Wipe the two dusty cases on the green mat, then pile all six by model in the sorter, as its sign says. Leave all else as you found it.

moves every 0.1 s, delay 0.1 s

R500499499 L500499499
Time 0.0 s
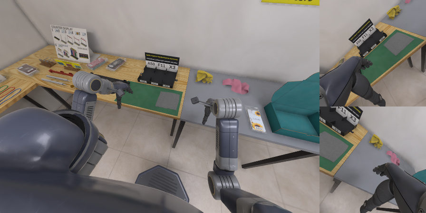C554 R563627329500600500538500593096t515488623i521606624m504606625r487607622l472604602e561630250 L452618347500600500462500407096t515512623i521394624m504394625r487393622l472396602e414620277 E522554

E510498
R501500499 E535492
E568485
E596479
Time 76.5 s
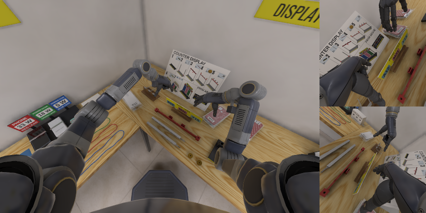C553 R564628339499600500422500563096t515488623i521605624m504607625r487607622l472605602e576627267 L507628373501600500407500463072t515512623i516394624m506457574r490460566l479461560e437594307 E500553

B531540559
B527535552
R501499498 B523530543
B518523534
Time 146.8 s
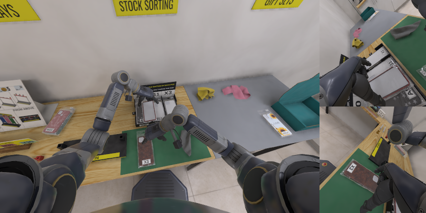C553 R490645300500600500401500485072t515488623i515605624m506543574r490540566l479539559e581623275 L479636356501600501402501482072t515512623i516394624m506456574r490460566l479461560e431617290 E500553

R477503496500498501500 L473496492
R490501499 L487498496
R497500500
hold
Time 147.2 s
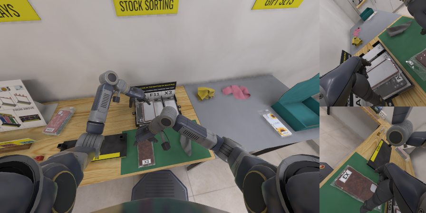C553 R481646298500600500402500482072t515488623i515605624m506543574r490540566l479539559e574622281 L470635354501600500402501482072t515512623i516394624m506456574r490460566l479461560e427619286 E500553

hold
hold
hold
L501500499
R501500500 L502500499
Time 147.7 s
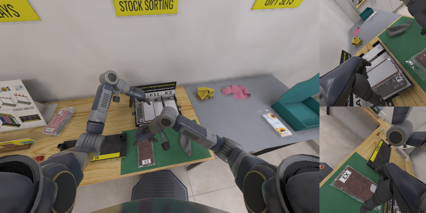C553 R481646298500600500402500482072t515488623i515605624m506543574r490540566l479539559e574622281 L470635354501600500402501483072t515512623i516394624m506456574r490460566l479461560e427618287 E500553

hold
hold
hold
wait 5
R498506497
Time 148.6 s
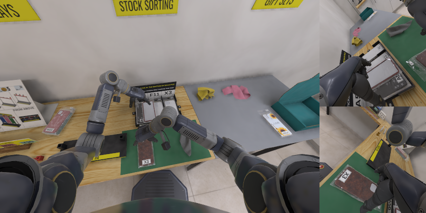C553 R481647299500600500402500482072t515488623i515605624m506543574r490540566l479539559e574622281 L470635354501600500402501482072t515512623i516394624m506456574r490460566l479461560e427618287 E500553

R496513495
R495522493
R495528492e499507487
R497527494e500506489
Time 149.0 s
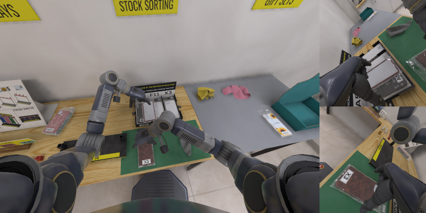C553 R480652297500600499402500482072t515488623i515605624m506543574r490540566l479539559e573624278 L470635354501600500402501482072t515512623i516394624m506456574r490460566l479461560e427618287 E500553

R499522497e500504491
R500516499
R500510499
R501505499
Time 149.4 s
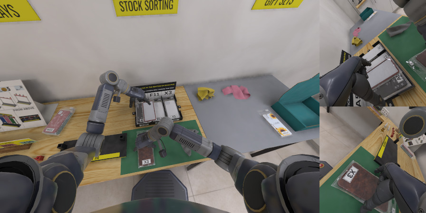C553 R479663296500600500402500482072t515488623i515605624m506543574r490540566l479539559e573626274 L470635354501600500402501483072t515512623i516394624m506456574r490460566l479461560e427618287 E500553

hold
hold
Rt500506501i500496501
hold
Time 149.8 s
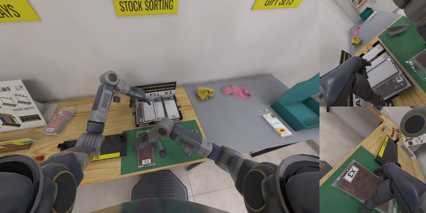C553 R479663296500600500402500483072t515487623i515605624m506543574r490540566l479539559e573626273 L470635354501600500402501482072t515512623i516394624m506456574r490460566l479461560e427618287 E500553

Rt500507502i500495502
Rt500507502i500491502
Ri500491501
R500501499
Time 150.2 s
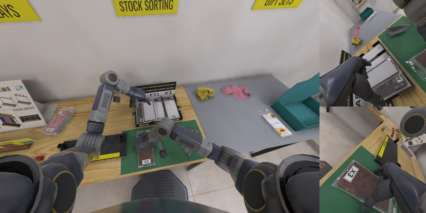C553 R479663296500600500402500483067t515491623i515602625m506543574r490540566l479539559e573626273 L470635354500600500402501482072t515512623i516394624m506456574r490460566l479461560e427618287 E500553

Ri501493501
Ri501492501
Rt501500501
Rt500499500i500492501
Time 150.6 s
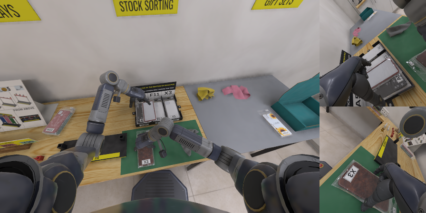C553 R478663296499600500402499483063t514492624i515597625m506543574r490540566l479539559e573626273 L470635354501600500402501482072t515512623i516394624m506456574r490460566l479461560e427618287 E500553

Ri500493501
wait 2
Ri501493500
Rt501501500
hold
Rt500504501i500495501
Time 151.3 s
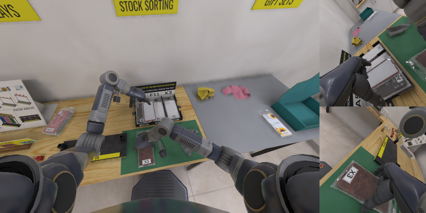C553 R478663296499600500402499483063t514491624i515593625m506543574r490540566l479539559e573626273 L470635354501600500402501482072t515512623i516394624m506456574r490460566l479461560e427618287 E500553

Rt500509502i500490501m500500498r500500498l500500498
Rt501511503i501488502m500500497r500500497
Ri501487501m500500497l501500497
Rm500500497r500500497
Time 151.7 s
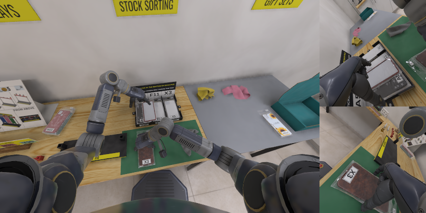C553 R478663296499600500402499483061t514492624i515593625m506544572r490540564l479539558e573626273 L470635354501600500402501482072t515512623i516394624m506456574r490460566l479461560e427618287 E500553

R501499499m500500497r500500497l501501497
R502495499m500500497r500500497
R501489499
R501484499t499509502i500492501m500500497r500500497l500500498
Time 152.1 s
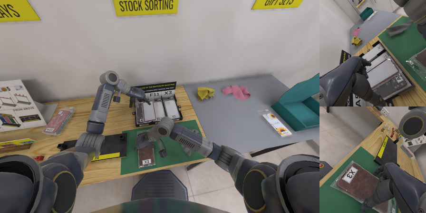C553 R479661296499600500402499482058t515493625i515589625m506544568r491540560l479540554e573626274 L470635354501600500402501482072t515512623i516394624m506456574r490460566l479461560e427618287 E500553

R500477499
R500473499t500505500i500496500m500501498r499501499l500501499
R500476499t501504499i501495499m500501498r499501499l500501499
R500485499t501495498i500497499m500500509r500500508l500499507
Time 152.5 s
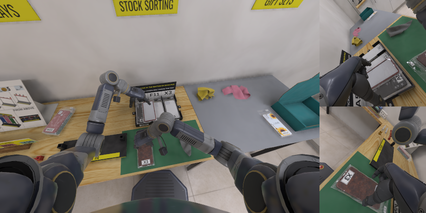C553 R479652296500600500402500483044t515503626i515581626m506544565r490541558l479541553e573624278 L470635354501600500402501482072t515512623i516394624m506456574r490460566l479461560e427618287 E500553

Rt500495498i500495500
R501499499t500499499i499495500r500500506
Rt500503499m500500502
Rt500508500i500499500
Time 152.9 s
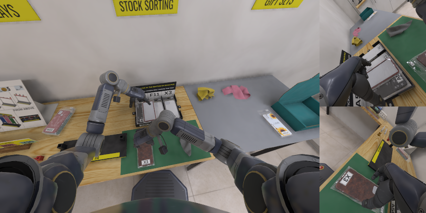C553 R479649296500600500402500483043t515501625i515575625m506544574r490540566l479539559e573623280 L470635354501600500402501482072t515512623i516394624m506456574r490460566l479461560e427618287 E500553

R500499500t500498500i500520500
R501498501t500488500i500528500
R503497501t500483499i500525498
R505497502i501512497
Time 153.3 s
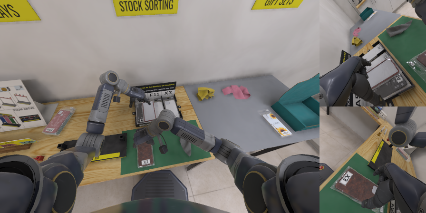C553 R479649296500600500402500482061t515495625i515599626m506544574r490540566l479539560e573623280 L470635354501600500402501482072t515512623i516394624m506456574r490460566l479461560e427618287 E500553

R505496503
R505496504
R504496503i500504499
R503497502
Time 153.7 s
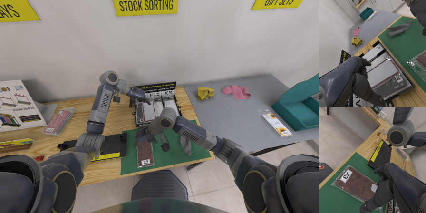C553 R481647298500600500402499482069t515488623i516601625m506544574r490540566l479539560e574623281 L470635354501600500402501482072t515512623i516394624m506456574r490460566l479461560e427618287 E500553

R502498501
hold
hold
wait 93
R499506496
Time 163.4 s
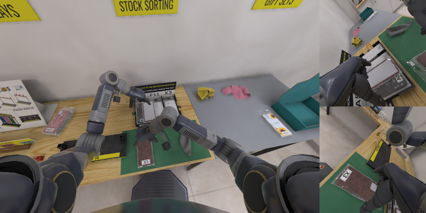C553 R481647298500600500402500482071t515488623i516605624m506544574r490540566l479539560e574622281 L470635354501600500402501482072t515512623i516394624m506456574r490460566l479461560e427618287 E500553

R496513494
R494522493
R493529492
R496527494
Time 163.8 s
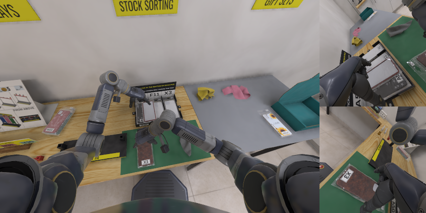C553 R480652297500600500402500482071t515488623i516605624m506544574r490540566l479539560e573624278 L470635354501600500402501482072t515512623i516394624m506456574r490460566l479461560e427618287 E500553

R499521496
R500515498
R500511499
hold
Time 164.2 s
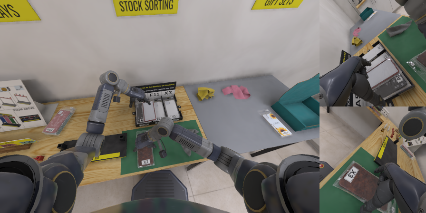C553 R478662295500600500402500482071t515488623i516605624m506544574r490540566l479539560e572627273 L470635354501600500402501483072t515512623i516394624m506456574r490460566l479461560e427618287 E500553

hold
Rt500510502i500496501
Rt500511502
Ri500495501
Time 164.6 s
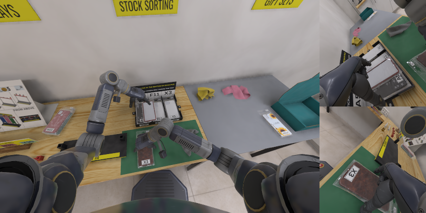C553 R478663295500600500402500482070t515489623i516604624m506544574r490540566l479539560e572627272 L470635354501600500402501482072t515512623i516394624m506456574r490460566l479461560e427618287 E500553

Rt500507501i500497500
Rt500506500
Rt500503500i500503499
Rt500507501i500499500m500500499r500500499l500500499
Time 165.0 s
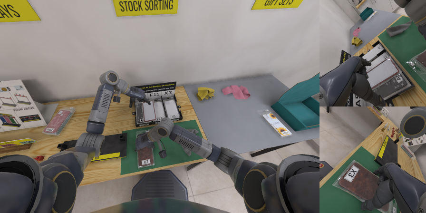C553 R478663295500600500402499483061t515495624i515597626m506544574r490540566l479539560e572627272 L470635354501600500402501482072t515512623i516394624m506456574r490460566l479461560e427618287 E500553

Rt500510502i500495501m500500497r500500497l500500497
Rl501500497
Rt500512502i500495501m500500497r500500497
Rm500500497r500500497l501501498
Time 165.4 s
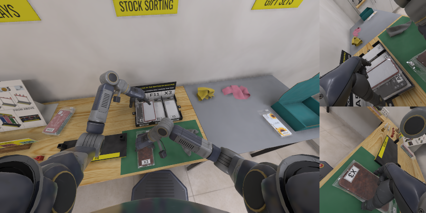C553 R478663295500600500402499483060t515495624i515596626m506544572r490540564l479539558e572627272 L470635354500600500402501482072t515512623i516394624m506456574r490460566l479461560e427618287 E500553

hold
Rm500500497r500500497l500500498
Rm500500497l500500498
Rm500500497r500501497l500500498
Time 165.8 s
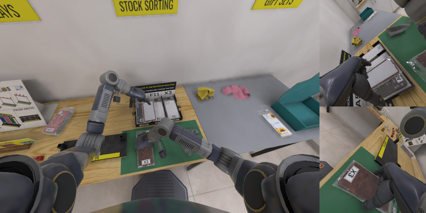C553 R478663295500600500402500483059t515496624i515596626m506544568r490540560l479540555e572627272 L470635354500600500402501482072t515512623i516394624m506456574r490460566l479461560e427618287 E500553

hold
Rm500500497l500501498
Rm500501498r499501498
R500501499
R500499499
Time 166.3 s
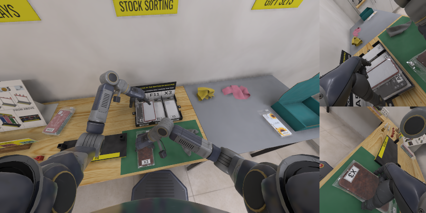C553 R478663295500600500402500483059t515496624i515596626m506544564r490541557l479541552e572627272 L470635354500600500402501482072t515512623i516394624m506456574r490460566l479461560e427618287 E500553

R501496499m500501499r500502499l500501499
R501494499
R500492499
R500489499
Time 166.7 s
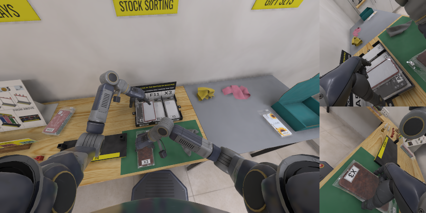C553 R479662295500600500402500482059t515496624i515596626m506545563r490543556l478542551e573627273 L470635354501600500402501482072t515512623i516394624m506456574r490460566l479461560e427618287 E500553

R500480499e501493514
R500472499
R501473499
R500480499
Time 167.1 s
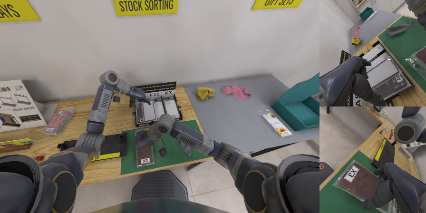C553 R478653295500600500402500483059t515496624i515596626m506545563r490543555l478542550e573625277 L470635354501600500402501482072t515512623i516394624m506456574r490460566l479461560e427618287 E500553

R500489499
hold
R500499499
hold
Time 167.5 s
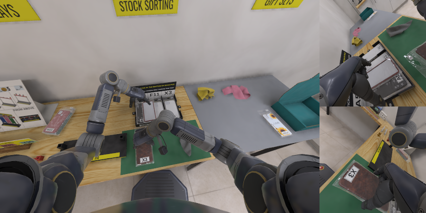C553 R478648295500600500402500482059t515496624i515596626m506545563r490543555l478542550e572623280 L470635354501600500402501482072t515512623i516394624m506456574r490460566l479461560e427618287 E500553

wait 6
R502492501 L500499499500494500500
R505484506 L500499499500487500500
R514484519 L500499499500479500500
R523488532 L501500499500472500500
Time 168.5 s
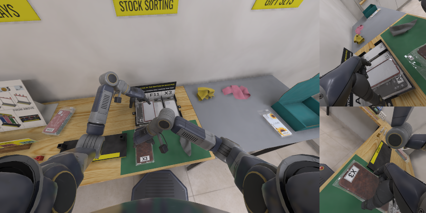C553 R479645297500600500402500483059t515496624i515596626m506545563r490543555l478542550e572622282 L470635354501600500404501473072t515512623i516394624m506456574r490460566l479461560e428620285 E500553

R530493541 L501500499500468500500
R532497545 L501499499500468500500
R533499547 L501499499500475500500
R533499547501500499500e512484512 L500499499500484500500
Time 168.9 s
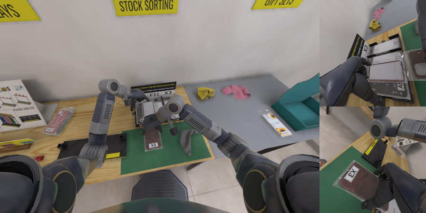C553 R491641313500600500402499482059t515496624i515596626m506545563r490543555l478542550e578618285 L470635354501600500425501434072t515512623i516394624m506456574r490460566l479461560e431626277 E500553

R533499547e511483514 L500500499500492500500
R532499547e508483515
R532499546
R532499546
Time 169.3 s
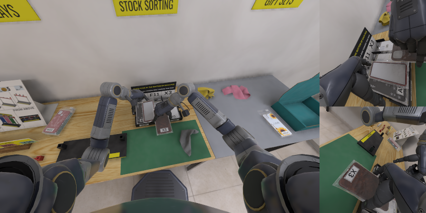C553 R505641334500600500402500482059t515497625i515597626m506545563r490543555l478542550e582611291 L470635354501600500436501423072t515512623i516394624m506456574r490460566l479461560e432627274 E500553

R531500546
R529502545
R522508540
R514513533
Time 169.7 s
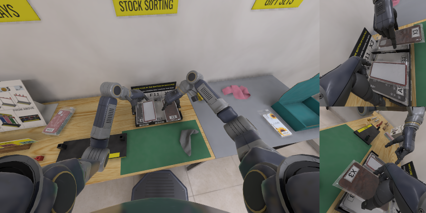C553 R519642355500600500402500482059t515497625i515597626m506545563r490543555l478542550e582603298 L470635354501600500436501423072t515512623i516394624m506456574r490460566l479461560e432627274 E500553

R506518521
R501522511
R500524504e492500503
R500523501t501510501i499494501
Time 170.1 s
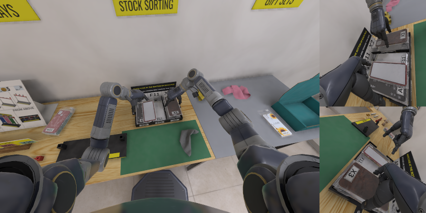C553 R522649365500600500402500482059t515497625i515597626m506545563r490543555l478542550e576600303 L470635354501600500436501423072t515512623i516394624m506456574r490460566l479461560e432627274 E500553

R500518500 L500499499
R499512499t501507501i500496501
R500505499t500503500i501499500
R500501499500501500500t499500500i501501500
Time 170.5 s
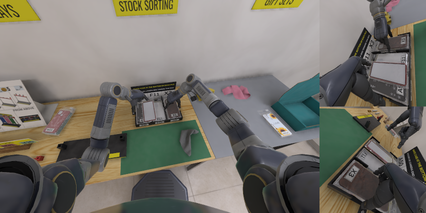C553 R522658366500600500402500482060t515496624i515596626m506545563r490543555l478542550e574601303 L470635354501600500436501423072t515512623i516394624m506456574r490460566l479461560e432627274 E500553

Rt499498500i500502499
Ri500503499
hold
hold
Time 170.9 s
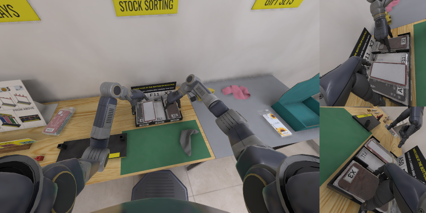C553 R522658366500600500401500483062t515494624i515596627m506545563r490543555l478542550e574601303 L470635354501600500436501423072t515512623i516394624m506456574r490460566l479461560e432627274 E500553

Ri500504499
Ri500505499
Ri500503499
Rt500498500i500499500m500500501r500499501l500500501
Ri500501500m500499505r500498504l500498504
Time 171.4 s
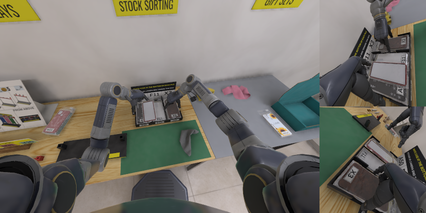C553 R522658366500600500401500483064t514494624i515600626m506545563r490543556l478542550e574601303 L470635354501600500436501423072t515512623i516394624m506456574r490460566l479461560e432627274 E500553

Rt501498500m500498507l501497504
Ri500503499m500498508r500499506l500499503
Rm500500506l500500502
Rm500500504r500500504
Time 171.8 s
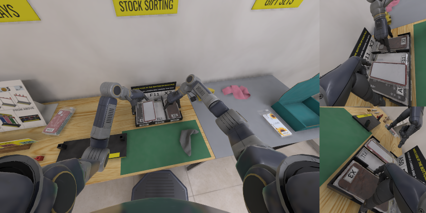C553 R522658366500600500401500483066t515491624i515601625m506543571r490541561l478540555e574601303 L470635354501600500436501423072t515512623i516394624m506456574r490460566l479461560e432627274 E500553

Rl501500502
Rm500500501r500500502
Rl500500502
Rr500499501l500500502
Rr500499501
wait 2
R500499498l501499501
hold
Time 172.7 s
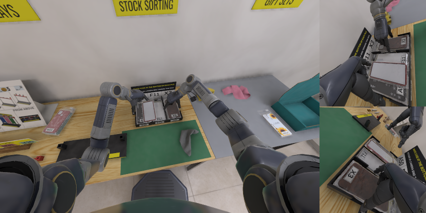C553 R522658366500600500401500483067t515491624i515602625m506543574r490540566l479539559e574601303 L470635354501600500436501423072t515512623i516394624m506456574r490460566l479461560e432627274 E500553

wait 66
R500495499 L501500499500501500500t500495502i499505502
R500489498 L501500499501502500500
R500483499 L502500500501504500500
R500478499t500498499i500502499 L502501500501505500500
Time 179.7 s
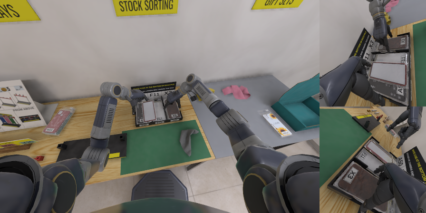C553 R522656366500600500401500483067t515491624i515602625m506543574r490540566l479539560e575601303 L470636354501600500435501424067t515509624i515398625m506456574r490460566l479461560e432627274 E500553

R500467498t500497499i500503499 L503501501500506500500
R500457496500500502500t500497499 L504501501500508499500
R500454491498501510500e514495497 L505501501501510499500
R501456486497502520500e516504490 L505502501501510499500
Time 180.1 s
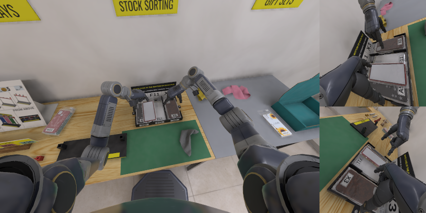C553 R522643365499600500401499483071t515489623i515605624m506543574r490540566l479539560e578598303 L472636354501600501428501431065t515507624i515399625m506456574r490460566l479461560e432626276 E500553

R503463483496502525500e514513484 L506502501501511499500
R502471481496502525500 L507502502501513499500
R501477480496503525500 L506503503501513499500
R501480480496503526500 L506503503501513498500
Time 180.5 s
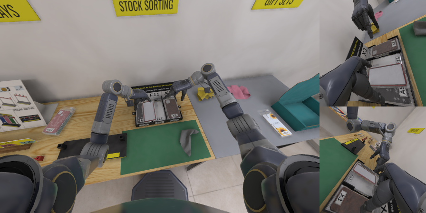C553 R521626359467594496407467487071t515488623i515605624m506543574r490540566l479539560e584603297 L474637356503600502417503445065t515507624i515399625m506456574r490460566l479461560e431625279 E500553

R501482479497502526500 L506503502501513498500
R501483479497502525500 L505502502501513499500
R500484479497503525500 L505502502501512499500
R500484480498503526500 L505502501501511498500
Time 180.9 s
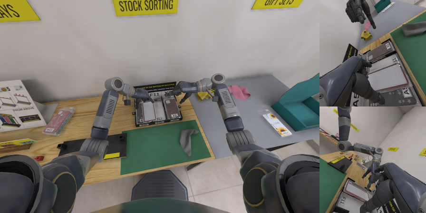C553 R521617350434575494425434493071t515488623i515605624m506543574r490540566l479539560e583615286 L477639357505600502408506462065t515507624i515399625m506456574r490460566l479461560e430622283 E500553

R499484479498502526500e488521475 L504502501501509499500
R499484478498502525500 L503502501500508499500
R499483477499502525500 L503501501500507499500
R498482476499502525500 L503500501500505499500
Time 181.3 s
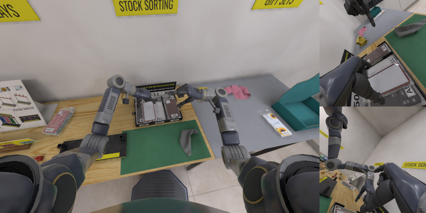C553 R520609342410544496456410498071t515488623i515605624m506543574r490540566l479539560e577625274 L479640358507600502403508476065t515507624i515399625m506456574r490460566l479461560e430620286 E500553

R497481475499502524500 L502501500500504499500
R497480475499502521500 L501501499500503500500
R498483479500501516500
R498487484500501511500 L500499499
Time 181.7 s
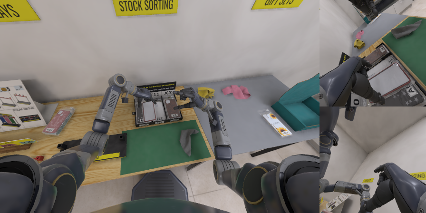C553 R519599331401511499489401500071t515488623i515605624m506543574r490540566l479539560e568632261 L480640359508600501402508483065t515507624i515399625m506456574r490460566l479461560e431619288 E500553

R499493491
R499497497500500502500
R500499499
hold
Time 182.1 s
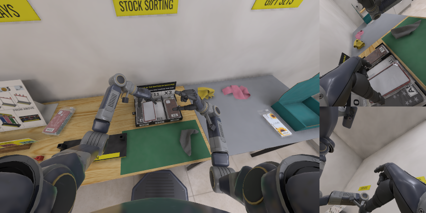C553 R518595328400500500500400500071t515488623i515605624m506543574r490540566l479539560e564634257 L480640359508600501402508483065t515507624i515399625m506456574r490460566l479461560e431618288 E500553

hold
hold
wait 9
L501507497
L503516495
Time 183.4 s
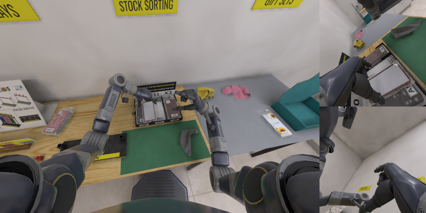C553 R518595328400500500500400500071t515488623i515605624m506543574r490540566l479539560e564634256 L480640359508600501402508483065t515507624i515399625m506456574r490460566l479461560e431618288 E500553

L503524495
L503527495
L502521496
L501513498
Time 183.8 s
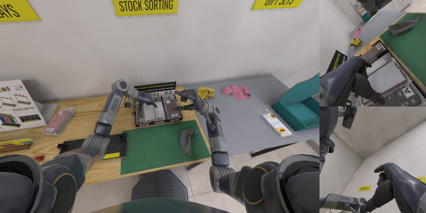C553 R518595328400500500500400500071t515488623i515605624m506543574r490540566l479539560e564634256 L481650357508600501402508483065t515507624i515399625m506456574r490460566l479461560e432621284 E500553

L500509499
L500508499t500497500i500504500
L499504499t500496500i500505500
L498502499t500495500i500505500
